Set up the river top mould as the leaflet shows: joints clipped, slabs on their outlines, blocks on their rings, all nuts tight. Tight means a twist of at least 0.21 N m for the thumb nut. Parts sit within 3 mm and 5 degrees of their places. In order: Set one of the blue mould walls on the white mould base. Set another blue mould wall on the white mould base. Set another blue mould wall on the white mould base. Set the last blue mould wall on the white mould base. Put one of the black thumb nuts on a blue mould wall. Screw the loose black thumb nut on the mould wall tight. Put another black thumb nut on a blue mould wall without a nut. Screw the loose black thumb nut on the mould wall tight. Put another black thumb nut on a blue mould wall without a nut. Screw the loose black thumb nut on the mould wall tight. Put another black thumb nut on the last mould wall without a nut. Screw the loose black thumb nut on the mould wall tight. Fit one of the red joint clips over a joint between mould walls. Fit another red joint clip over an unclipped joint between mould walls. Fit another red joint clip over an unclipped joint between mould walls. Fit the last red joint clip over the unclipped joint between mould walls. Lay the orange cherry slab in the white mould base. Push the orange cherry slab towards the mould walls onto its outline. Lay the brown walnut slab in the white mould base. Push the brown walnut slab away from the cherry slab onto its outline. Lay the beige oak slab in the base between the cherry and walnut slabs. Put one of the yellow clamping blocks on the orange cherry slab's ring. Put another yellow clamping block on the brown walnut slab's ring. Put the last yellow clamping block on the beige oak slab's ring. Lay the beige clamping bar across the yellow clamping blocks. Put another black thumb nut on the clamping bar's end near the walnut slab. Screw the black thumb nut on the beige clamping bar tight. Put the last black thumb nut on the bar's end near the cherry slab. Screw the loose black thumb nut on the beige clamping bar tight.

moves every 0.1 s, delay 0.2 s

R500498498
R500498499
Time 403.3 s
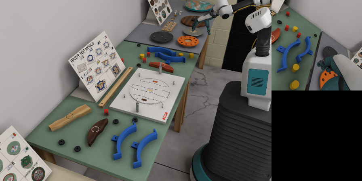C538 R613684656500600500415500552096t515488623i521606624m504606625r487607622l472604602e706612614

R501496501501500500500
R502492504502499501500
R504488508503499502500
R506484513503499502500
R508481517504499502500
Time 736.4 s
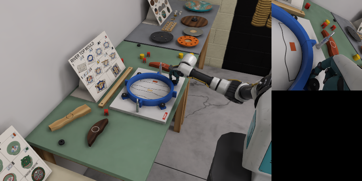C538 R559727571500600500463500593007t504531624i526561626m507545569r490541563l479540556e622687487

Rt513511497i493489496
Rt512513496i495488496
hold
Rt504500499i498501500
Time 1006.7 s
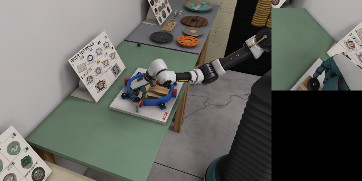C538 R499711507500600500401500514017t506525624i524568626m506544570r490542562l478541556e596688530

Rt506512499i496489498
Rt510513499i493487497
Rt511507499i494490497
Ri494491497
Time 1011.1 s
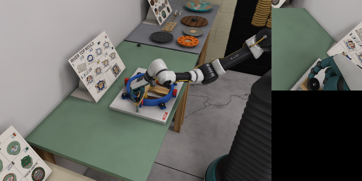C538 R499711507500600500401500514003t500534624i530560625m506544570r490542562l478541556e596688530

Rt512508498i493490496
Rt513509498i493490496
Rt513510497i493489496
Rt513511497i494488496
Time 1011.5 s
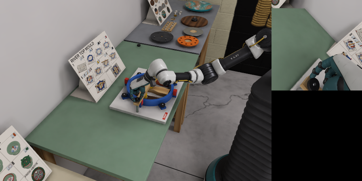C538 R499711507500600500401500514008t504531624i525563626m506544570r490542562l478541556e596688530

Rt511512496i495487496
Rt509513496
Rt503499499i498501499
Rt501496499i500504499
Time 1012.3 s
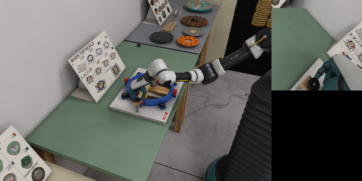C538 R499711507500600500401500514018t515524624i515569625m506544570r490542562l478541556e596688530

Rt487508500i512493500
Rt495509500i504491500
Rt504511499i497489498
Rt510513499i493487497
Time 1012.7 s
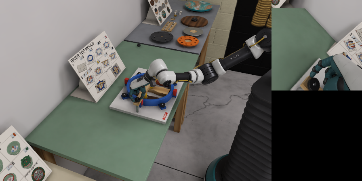C538 R499711507500600500401500514008t498531624i531562625m506544570r490542562l478541556e596688530

Rt511508500i494490497
R502498500i494491497
Rt511507499
Rt511507498i493491496
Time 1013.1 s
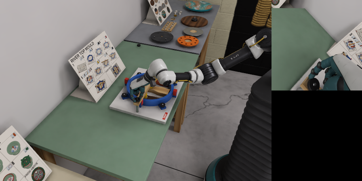C538 R499711507500600500401500514003t501534624i529560626m506544570r490542562l478541556e596688530

Rt512508497i493491496
Rt512509497i493490496
Rt512510497i494489496
Rt511511496i495488496
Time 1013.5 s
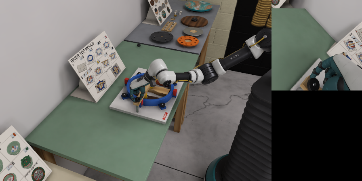C538 R499711507500600500401500514008t506530624i524564626m506544570r490542562l478541556e596688530

Rt510512496i496488496
Rt504499499i496500499
Rt503497500i498503500
Rt502495500i499505500
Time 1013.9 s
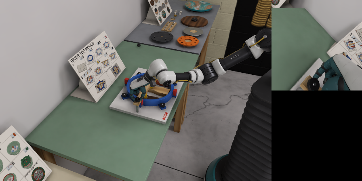C538 R499711507500600500401500514012t513528624i516565626m506544570r490542562l478541556e596688530

Rt498497500i503503500
Rt491499500i509500500
Rt486504500i514496500
Rt486508500i514493500
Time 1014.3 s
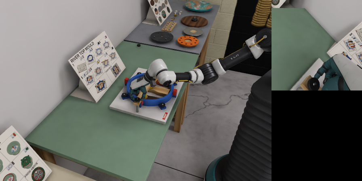C538 R499711507500600500401500514018t514523624i517570626m506544570r490542562l478541556e596688530

Rt492509500i508492499
Rt501510499i500490498
Rt508512499i494488497
Rt510512499i493488497
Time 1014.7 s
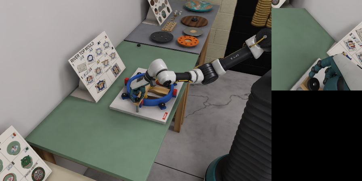C538 R499711507500600500401500514005t499533624i531560625m506544570r490542562l478541556e596688530

Rt510507500i494491498
Rt510507499i494491497
Rt511507498i493491496
Rt512507498i493491496
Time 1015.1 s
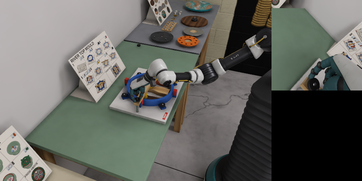C538 R499711507500600500401500514003t502534624i529560626m506544570r490542562l478541556e596688530

Rt513507498i492491496
Rt514509497i493491496
Rt515510497i494490496
Ri495489496
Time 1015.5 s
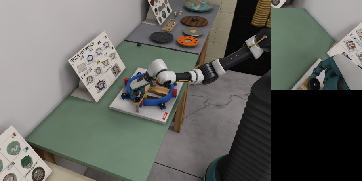C538 R499711507500600500401500514008t504531624i522563626m506544570r490542562l478541556e596688530

hold
Rt509508498i498492497
Rt509500500i499499500
Rt509494500i499505500
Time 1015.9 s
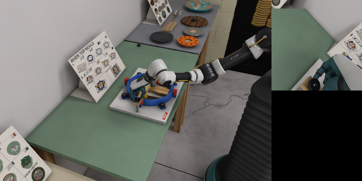C538 R499711507500600499401500513011t507529624i516565625m506544570r490542562l478541556e596688530

hold
Rt503497500
Ri499501500
hold
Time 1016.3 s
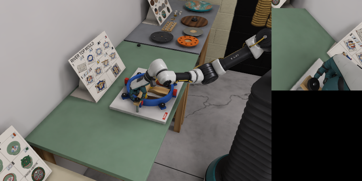C538 R499711508500600500401500514018t515524624i516570625m506544570r490542562l478541556e596688530

Ri501500500
Ri501500500m500500502r500499501l500500501
Rt500500501i499500500m500499504r500498504l500500502
Ri499500500m500499504
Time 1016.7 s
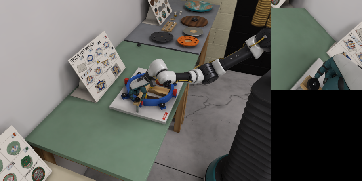C538 R499711507500600500401500514019t515523624i516570625m506544570r490542562l478541556e596688530

R502498500500497500500m500500502r500500502
R501498500500490500500m500500501r500500501l500499501
R501498500500482500500
R501498500500476500500
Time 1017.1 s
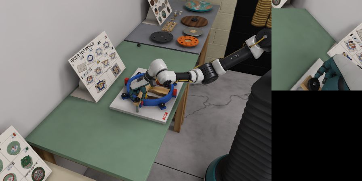C538 R499711507500600500400500509019t515523625i515571625m507544574r490540566l478541558e596688531

R502498500500475500500l501499501
R502498500500478500500
R501498499500485501500
R501498499499492501500
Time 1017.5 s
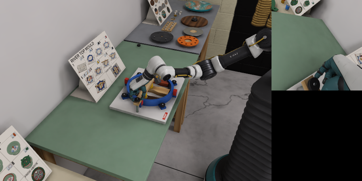C538 R499711507500600501403500475019t515523625i515571625m507543574r490540566l479539559e596686539

hold
hold
hold
Rt500506500i500495500
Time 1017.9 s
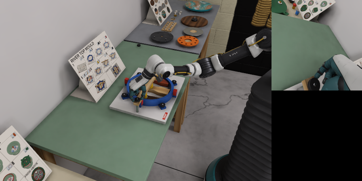C538 R499711507500600500404500471019t515523625i515571625m507543574r490540566l479539559e595685540

hold
Rt500506500i500495500
Rt499501500i500495500
Rt500511497i501490497m500500499r500500499l500500499
Rt502523492i504479492m500500497r500500497l500500497
Rt503532487i505470487l501500497
Ri505471488m500500497r500500497
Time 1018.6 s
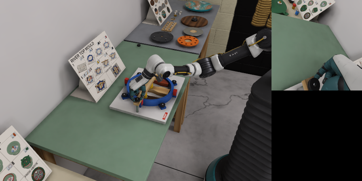C538 R499711507500600500404500471012t515528625i515566625m507543573r490540566l479539559e596685540

R502497499500502500500m500500497r500500497l501501498
R502498499500507500500m500500497l500500498
R501498499501512500500m500500497r500500497l500500498
R501498499501515500500t504530488m500500497r500500497l500500498
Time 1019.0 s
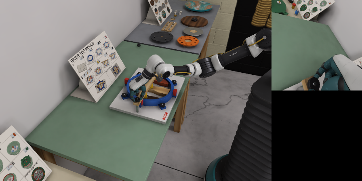C538 R499711507500600500404500473010t515529624i516565625m507543569r490540562l479540555e596685540

R501497500500516500500
R501498500500516500500t507531488m500500497r500501497l500501498
R501498500500516500500
R501498500501516500500
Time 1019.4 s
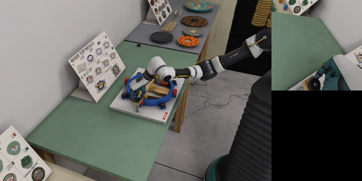C538 R499711507500600500400500495010t511529624i516565625m507544566r490540558l479540553e596687535

R502497501501516500500t512531487m500501498r500501499l500501499
R502498501500516499500
R502498501500514499500t515531488m500501499r499501499
R502497501501511500500
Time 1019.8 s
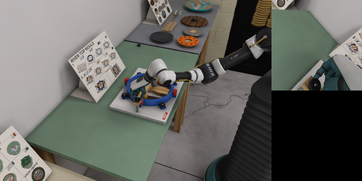C538 R499712507500600500401500516010t508529624i517564625m507544563r490541557l478541551e596688529

R502497500501508500500t516531487r500502499
R502497500500506500500
R502497500500506500500t518532487
R502498500500499500500
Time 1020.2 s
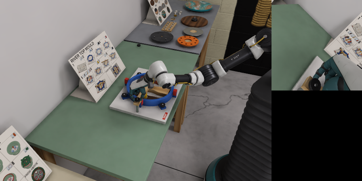C538 R499711507500600500404500527010t508529624i517564625m507545563r490543556l478542551e596688526

hold
Rt519532486r499500500
hold
hold
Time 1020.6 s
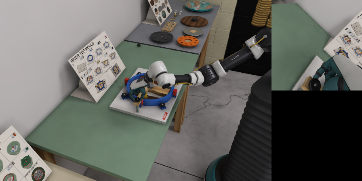C538 R499711507500600500403500525010t509529624i517564625m507545563r490543556l478542551e596688526

R502497500t510517495i500485495
Rt499500500i500499500r501500500
R502496500t500498500i500502500
R502495500t501496500i501504500
R502491500t503492500i500507500m500499503r500499502l500499501
R502487500t505493500i499508500m500499506r500497503l500499504
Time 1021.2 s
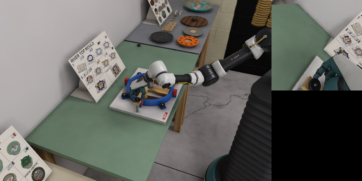C538 R499711507500600500403500526015t509526624i517568625m507545563r491543556l478542551e596688526

R501483500t504496500i498504500r499498506l500499503
R501482500t503500500i498500500m500500506r499499504l501499505
R501486500t502501500m500500506r500500503l501499504
Rr500500502l501499504
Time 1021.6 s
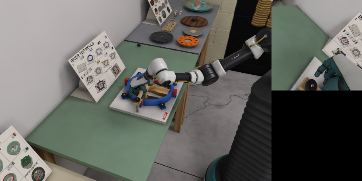C538 R499705507500600500403500526023t514520624i516573625m507543570r490540562l478540556e594686525

Rr500500502
Rr500500502
Rr500500502l500500501
Rr500500502 B500499499
B499496497
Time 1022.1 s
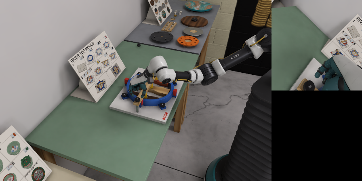C538 R499705507500600500403500526022t515521624i515573625m507543574r490540565l479539559e594686525

B498491494
B496486491
B495482487
B494478484
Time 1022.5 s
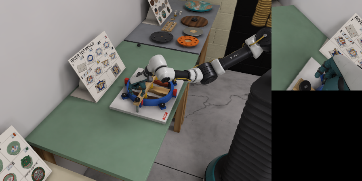C538 R497705514500600500404500528022t515521624i515573625m507543574r490540566l479539560e593686530

B493474481
B491470479
B490466476
B489463473
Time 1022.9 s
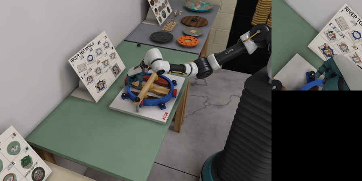C538 R494705533500600500406500533022t515521624i515573625m507543574r490540566l479539560e590686546

B488460471
B488458470
B487455468
B486454467
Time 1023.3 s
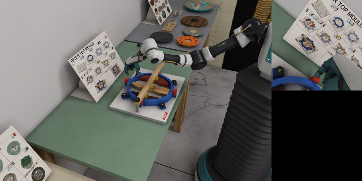C538 R491705566500600500409500540022t515521624i515573625m507543574r490540566l479539560e588686570

B486453467
R502497499 B486452466
B486452465
B486452465
